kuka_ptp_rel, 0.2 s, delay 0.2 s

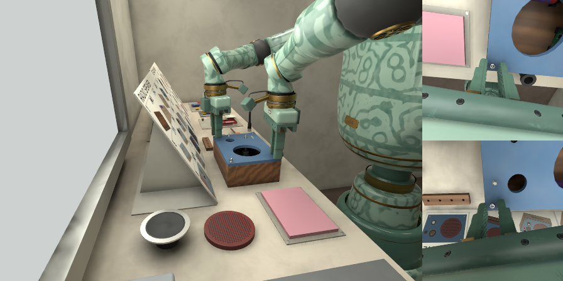R joints 75 21 -80 81 104 -108 -107, 518 -94 884, 0 0 -100, -34 94 0, 18. L joints 94 23 -111 114 102 -83 119, 375 66 883, 0 -1 -100, 2 -100 1, 18. Torso joints 337. Base. Camera 556 629 1145, -3 -93 -37, -100 4 -3

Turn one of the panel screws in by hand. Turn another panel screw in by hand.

R: PTP_REL {A1 0.08, A2 0.09, A3 -0.11, A4 0.28, A5 0.15, A6 -0.09, A7 0.63}
R: GRIP(0.1)
L: PTP_REL {A1 -0.06, A2 0.17, A3 0.04, A4 0.01, A5 -0.04, A6 0.11, A7 -0.01}
L: GRIP(0.3)
